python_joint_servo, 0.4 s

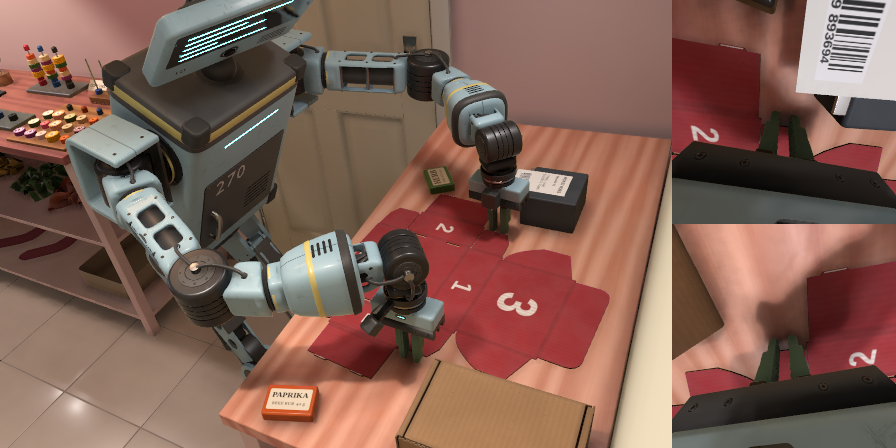R joints 105 25 -79 69 77 -93 -52, 619 -190 872, 0 -3 -100, -100 -6 0, 14. L joints 112 27 -91 69 86 -86 -51, 619 195 872, 1 3 -100, 100 -7 0, 14. Torso joints 405. Base. Camera 1003 -760 1672, -53 61 -59, 81 56 -15
right.servo_j([1.831, 0.441, -1.373, 1.198, 1.335, -1.622, -0.900])
right.gripper.move(0.014)
left.servo_j([1.948, 0.469, -1.589, 1.211, 1.492, -1.500, -0.891])
left.gripper.move(0.014)
torso.move(0.405)
base.move(0.000, 0.000, 0.000)

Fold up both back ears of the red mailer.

right.servo_j([1.751, 0.659, -1.329, 1.616, 1.126, -1.338, -0.643])
left.servo_j([1.927, 0.697, -1.586, 1.633, 1.236, -1.180, -0.592])
